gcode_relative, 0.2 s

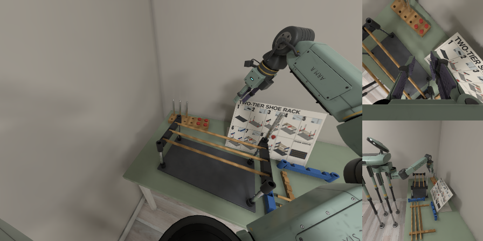R 790 -57 350, 26 28 -92, 72 -69 -1, 36. Base. Camera 236 29 624, 72 26 -64, 34 -94 0

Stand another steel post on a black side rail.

G91 G1 X21.7 Y39.9 Z-12.3 A0.8 B-0.8 C-1.6 S35.7
